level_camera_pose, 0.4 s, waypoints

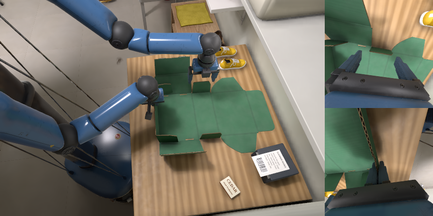R -69 802 464, 3 96 27, -100 5 -7, 7. L 142 752 551, -1 100 7, 100 0 7, 94. Base. Camera 868, -4 88 48, 100 4 0
R483700366503596527400505493007 L535688388499600507600500507094 B500500500

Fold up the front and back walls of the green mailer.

R482702366502596526400504493000 L537691388499600507600500508094
